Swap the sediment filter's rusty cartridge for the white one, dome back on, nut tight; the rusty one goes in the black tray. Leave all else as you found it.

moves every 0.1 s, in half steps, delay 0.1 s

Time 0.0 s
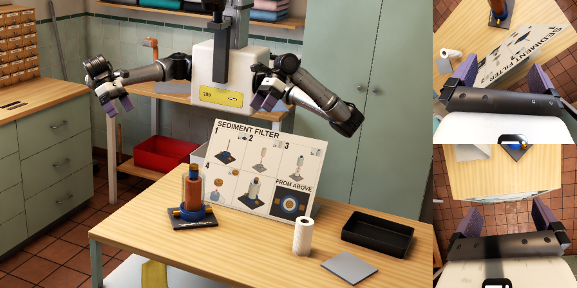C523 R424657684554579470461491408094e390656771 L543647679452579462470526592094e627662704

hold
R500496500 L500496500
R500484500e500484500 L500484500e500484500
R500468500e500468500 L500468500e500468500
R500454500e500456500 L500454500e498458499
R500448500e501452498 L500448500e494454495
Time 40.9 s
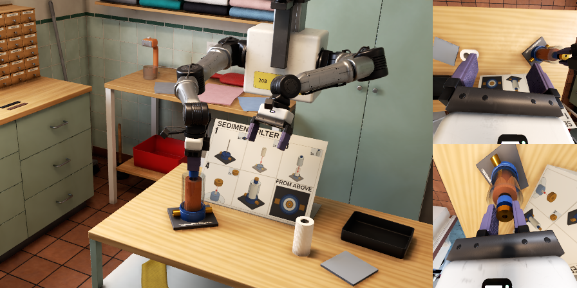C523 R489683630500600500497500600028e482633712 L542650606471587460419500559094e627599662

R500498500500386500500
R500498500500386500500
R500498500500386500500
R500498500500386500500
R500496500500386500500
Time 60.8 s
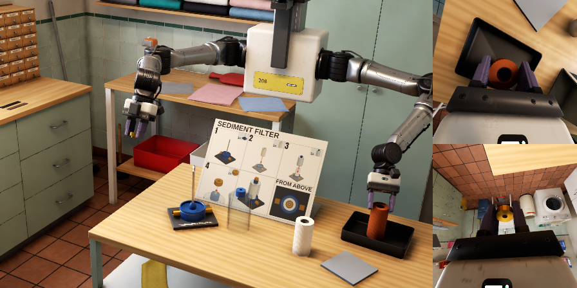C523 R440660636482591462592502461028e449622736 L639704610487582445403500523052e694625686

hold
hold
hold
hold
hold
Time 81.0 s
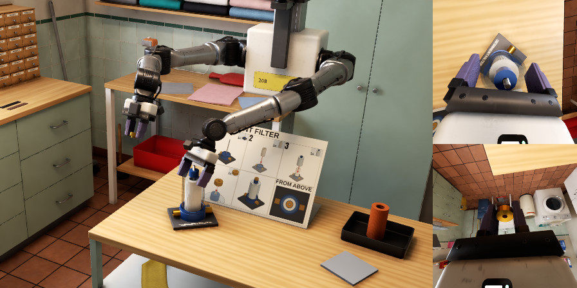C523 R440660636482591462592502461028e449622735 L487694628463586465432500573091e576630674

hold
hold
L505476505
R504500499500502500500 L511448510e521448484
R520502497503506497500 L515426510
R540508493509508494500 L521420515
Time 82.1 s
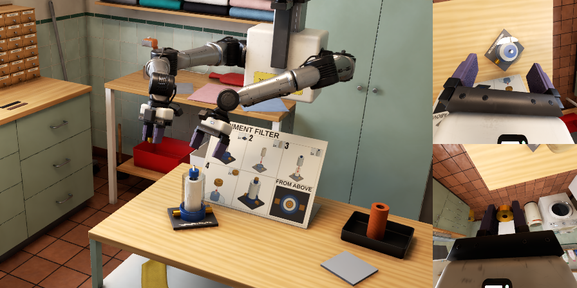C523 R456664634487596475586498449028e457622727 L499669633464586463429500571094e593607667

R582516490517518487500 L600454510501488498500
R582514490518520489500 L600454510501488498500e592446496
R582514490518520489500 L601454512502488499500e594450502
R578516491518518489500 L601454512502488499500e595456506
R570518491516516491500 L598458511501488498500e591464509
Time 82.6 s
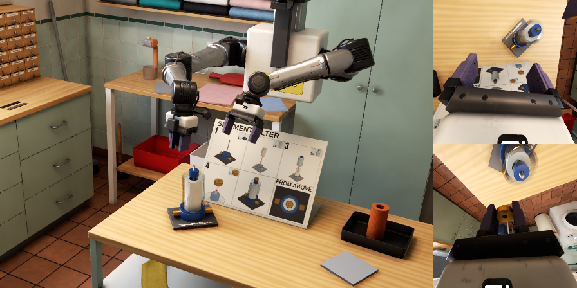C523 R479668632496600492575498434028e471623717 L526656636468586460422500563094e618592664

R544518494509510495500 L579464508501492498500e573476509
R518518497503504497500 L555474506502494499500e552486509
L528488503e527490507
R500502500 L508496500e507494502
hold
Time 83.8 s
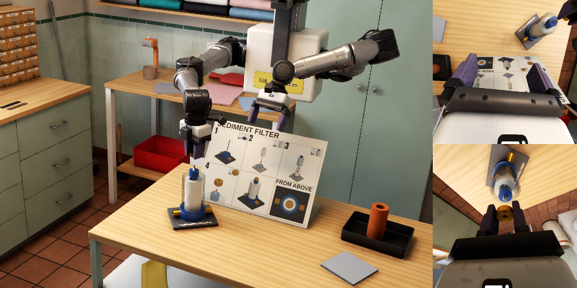C523 R489672631500600500570500428028e480626712 L544648639471587459418500557094e635585667

R500528500
R500534500500490500500
R499530498500478500500
R499522498500464500500
R500514500500454500500
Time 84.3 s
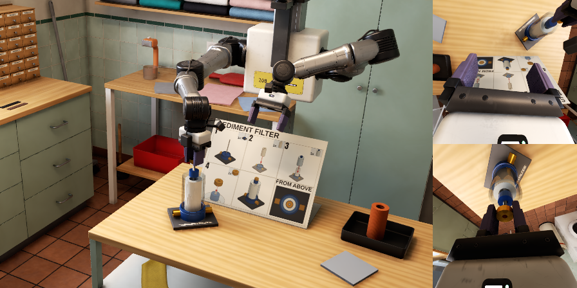C523 R489679630500600500577500436028e481630712 L544648638471587459418500557094e635585667

R500510500500450500500
R500508500500450500500
R500508500500448500500
R500508500500450500500
R500508500500462500500
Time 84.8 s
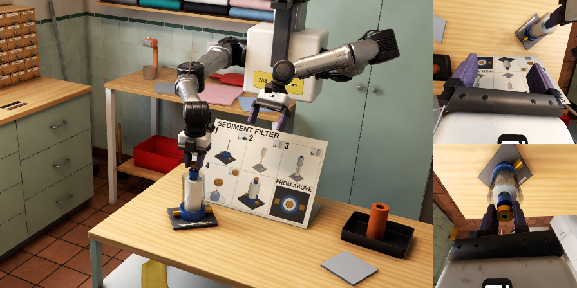C523 R489682630500600500597500474028e482631712 L544648638471587459418500557094e635585667

R500506500500474500500
R498504501500486500500
hold
hold
R499504502501550502500
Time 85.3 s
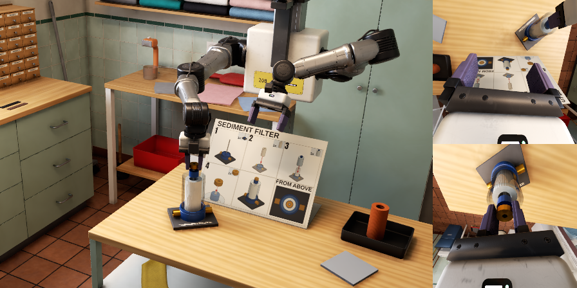C523 R489683630500600500600500495028e482631712 L544648638471587459418500557094e635585667

R499504502501600502500
R499504502500620500500
R501504502500622500500
R501504502500624500500
R500504500500624500500
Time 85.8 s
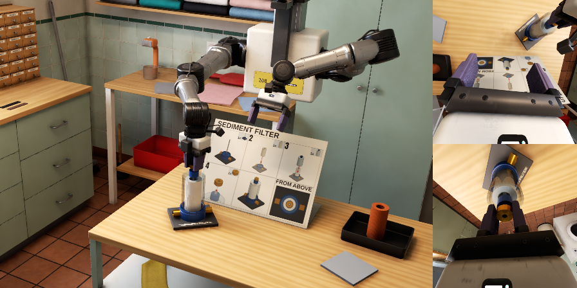C523 R489683630500600500558500419028e481631712 L544648638471587459418500557094e635585667

R500504500500622500500
R500504500500622500500
R500504500500624500500
R500504500498624501500
R500504500498624501500
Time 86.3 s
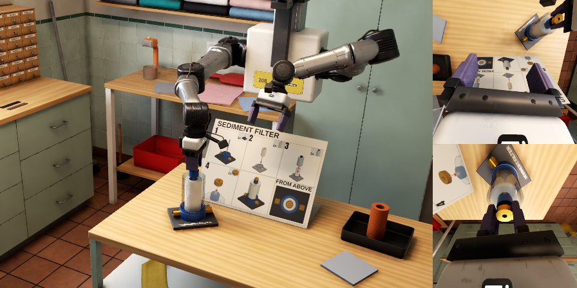C523 R489683631500600500452500412028e482631712 L544648639471587459418500557094e635585667

R499504498500624500500
R499504498500624500500
R499504498498622501500e499514502
R500504500498624501500
R500504500500624500500
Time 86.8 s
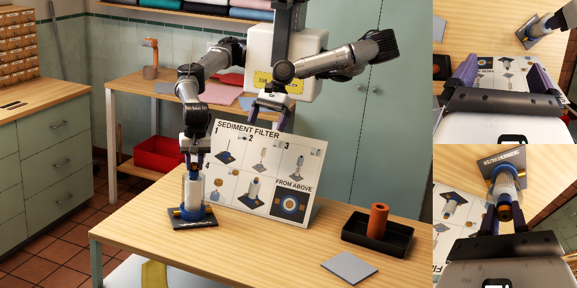C523 R489683630500600500400500494027e482633712 L544648638471587459418500557094e635585667

R500504500500624500500
R500504500500622500500
R500504500500622500500
R500504500500624500500
R500504500500624500500
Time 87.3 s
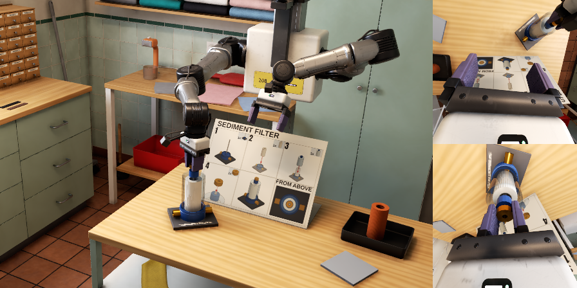C523 R489683630500600500451500587027e482634712 L544648638471587459418500557094e635585667

R500504500500624500500
R500504500500624500500
R500504500500622500500
R500504500500622500500
R500504500500614500500
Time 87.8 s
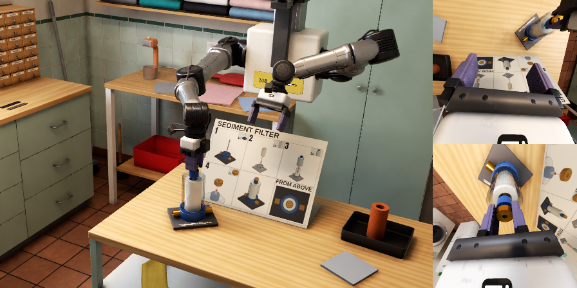C523 R489683630500600500557500582027e482634712 L544648638471587459418500557094e635585667

R500504500500574500500
R500504500500530500500
hold
hold
R500504500500500500511
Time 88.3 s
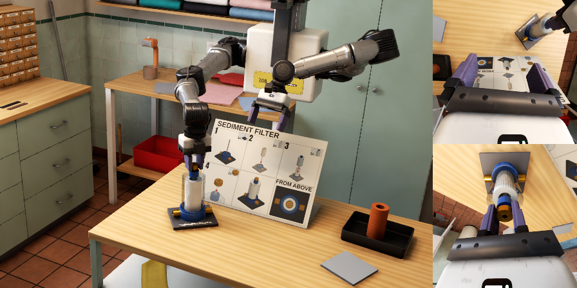C523 R489683630500600500592500540027e482635712 L544648638471587459418500557094e635585667

hold
hold
hold
R500500500500494500500
R499500498500454500500
R500500500500410500500
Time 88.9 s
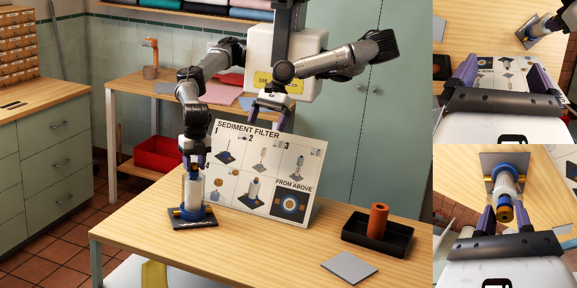C523 R489683631500600500591500542038e482635712 L544648638471587459418500557094e635585667

R500498500500390500500
R498498501500386500500
R500500500500384500500
R500500500500384500500
R500500500500384500500
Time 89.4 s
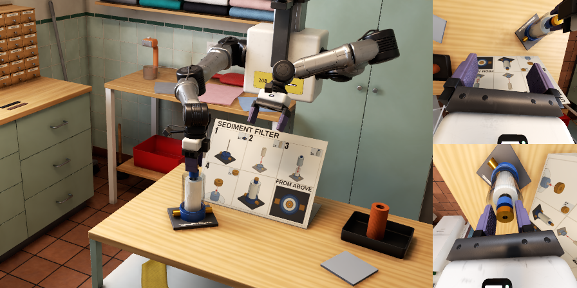C523 R489683630500600500507500600038e482634712 L544648638471587459418500557094e635585667

R500500500500386500500
R500500500500386500500
R500500500500384500500
R500500500500384500500
R500500500500386500500
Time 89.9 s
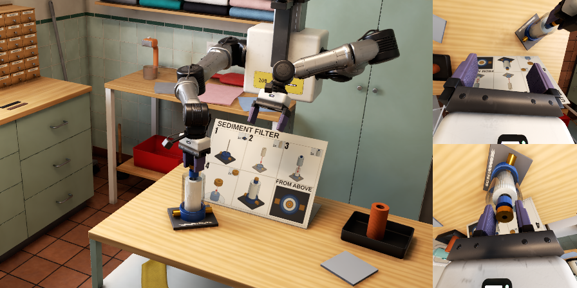C523 R489683630500600500422500562038e482633712 L544648638471587459418500557094e635585667

R500498500500384500500
R500498500500384500500
R500500500500384500500
R500500500500386500500
R500500500500386500500
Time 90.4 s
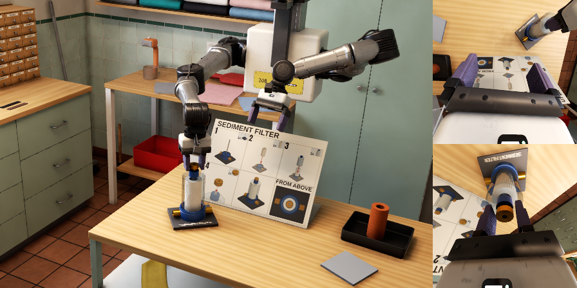C523 R489683631500600500408500461038e482633712 L544648638471587459418500557094e635585667

R499498498500386500500
R500500500500384500500
R500500500500384500500
R498500501500384500500
R500498500500392500479
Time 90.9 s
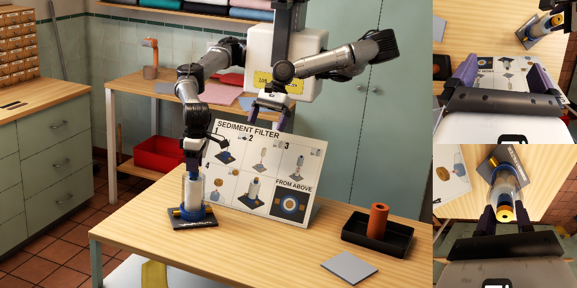C523 R489683630500600500490500401038e481632712 L544648638471587459418500557094e635585667

R500500500500432500500
hold
hold
hold
hold
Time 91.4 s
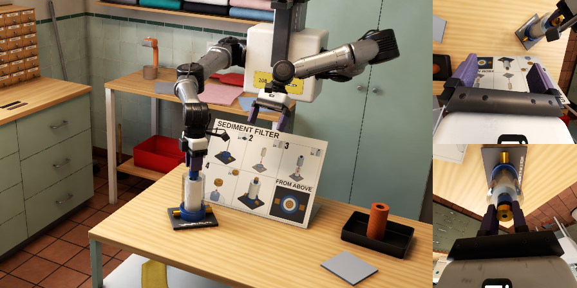C523 R489683630500600499540500408027e481632712 L544648638471587459418500557094e635585667

R500500500502508499500
R500500500502546499500
R500500500500590500500
R500500500500612500500
R500500500500616500500
